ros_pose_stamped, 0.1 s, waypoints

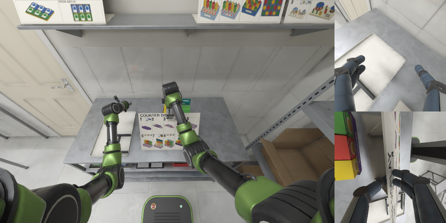R 618 -12 1085, -29 0 -96, -95 -5 29, 2, tips 0 -7 145, 12 12 146, -12 11 146. L 717 339 1050, 52 34 -78, 61 -79 6, 109, tips 0 64 146, 12 -63 147, -12 -63 147. Base. Head 0 50. Camera 112 1 1749, 63 0 -77, 0 -100 0
right_pose: {position: {x: 0.6178, y: -0.0122, z: 1.0852}, orientation: {x: 0.718, y: -0.680, z: -0.106, w: 0.104}}
right_gripper: {position: 0.0016}
right_thumb: {thumb_x: 0.0000, thumb_y: -0.0070, thumb_z: 0.1450}
right_index: {index_x: 0.0115, index_y: 0.0121, index_z: 0.1457}
right_middle: {middle_x: -0.0115, middle_y: 0.0112, middle_z: 0.1463}
left_pose: {position: {x: 0.7167, y: 0.3386, z: 1.0496}, orientation: {x: -0.890, y: -0.312, z: -0.322, w: 0.079}}
left_gripper: {position: 0.1093}
left_thumb: {thumb_x: 0.0000, thumb_y: 0.0636, thumb_z: 0.1458}
left_index: {index_x: 0.0115, index_y: -0.0626, index_z: 0.1472}
left_middle: {middle_x: -0.0115, middle_y: -0.0629, middle_z: 0.1469}
base: {forward: 0.0000, left: 0.0000, turn_left: 0.000}
head: {pan: 0.000, tilt: 0.880}

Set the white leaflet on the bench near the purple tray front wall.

right_pose: {position: {x: 0.6180, y: -0.0120, z: 1.0860}, orientation: {x: 0.719, y: -0.680, z: -0.102, w: 0.099}}
right_gripper: {position: 0.0046}
right_thumb: {thumb_x: 0.0000, thumb_y: -0.0087, thumb_z: 0.1443}
right_index: {index_x: 0.0115, index_y: 0.0150, index_z: 0.1451}
right_middle: {middle_x: -0.0115, middle_y: 0.0135, middle_z: 0.1457}
left_pose: {position: {x: 0.7170, y: 0.3387, z: 1.0501}, orientation: {x: -0.890, y: -0.312, z: -0.323, w: 0.080}}
left_gripper: {position: 0.1095}
left_thumb: {thumb_x: 0.0000, thumb_y: 0.0634, thumb_z: 0.1459}
left_index: {index_x: 0.0115, index_y: -0.0615, index_z: 0.1472}
left_middle: {middle_x: -0.0115, middle_y: -0.0625, middle_z: 0.1469}
base: {forward: -0.0002, left: -0.0008, turn_left: 0.000}
head: {pan: -0.012, tilt: 0.876}
